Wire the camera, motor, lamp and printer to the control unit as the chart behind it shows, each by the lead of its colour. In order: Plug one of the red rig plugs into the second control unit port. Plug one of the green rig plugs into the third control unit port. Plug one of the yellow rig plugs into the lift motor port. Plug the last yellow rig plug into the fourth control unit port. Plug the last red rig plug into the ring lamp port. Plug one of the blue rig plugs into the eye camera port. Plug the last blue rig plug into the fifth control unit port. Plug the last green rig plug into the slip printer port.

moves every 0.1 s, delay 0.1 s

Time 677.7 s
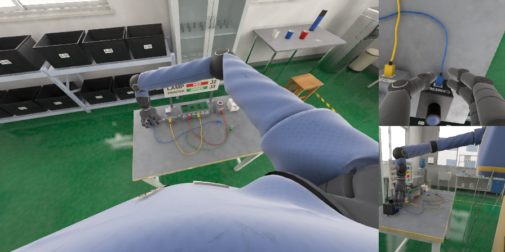C558 R429700383495600500408495462025t500476676i515523678m485523678e536580378

R550492489508517507500e560483507
R557499502509522509500e569491502
R559502508509523510500e576506495
R558502509509523510500e576511490
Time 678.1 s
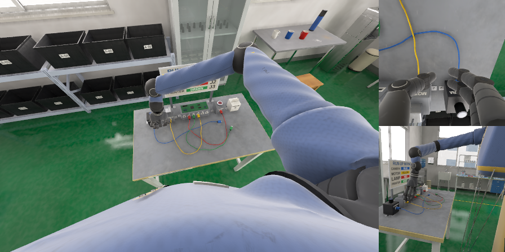C558 R450694377487598515402489485026t500475676i515523678m485524678e561575381

R557501509508524510500e571511485
R557502509506524508500e568510483
R558503510503523506500e561507481
R557502510500523505500e557504480
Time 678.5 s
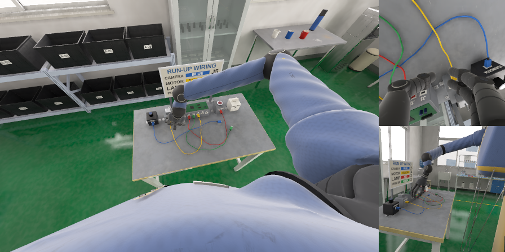C558 R475695382481593532405474519026t500475676i515523678m485524678e592579375

R557502510498523504500e553502479
R557501511496523503500e549498479
R557501512493523502500e543494480
R556500513489523501500e537491482
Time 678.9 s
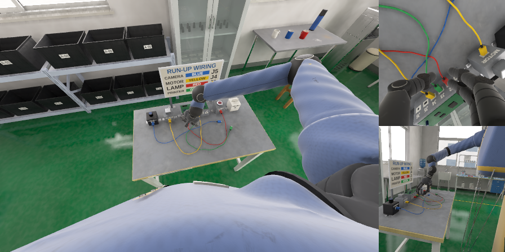C558 R498696386486592536418469548026t500475676i515523678m485524678e615579366

R555500513486523500500e531490484
R555500512485523499500e528490485
R554500512485522498500e524493486
R552501512485520498500e521494487
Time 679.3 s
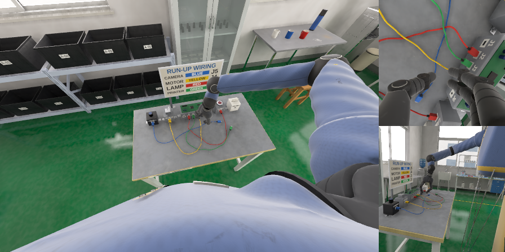C558 R527697393495598520445481581026t500475676i515523678m485524678e630575359

R546504511488516499500e518496488
R539507509492512499500e514499490
R530512507495507499500
R521516505497503499500
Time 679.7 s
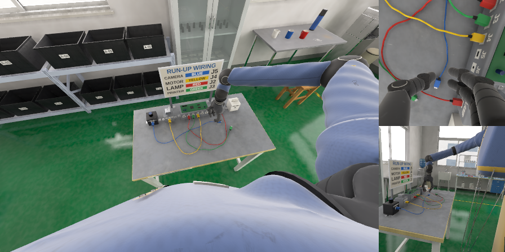C558 R548700397499600503467497595026t500475676i515523678m485524678e639573353

R513516503
R507513501
R504508501
R502504500
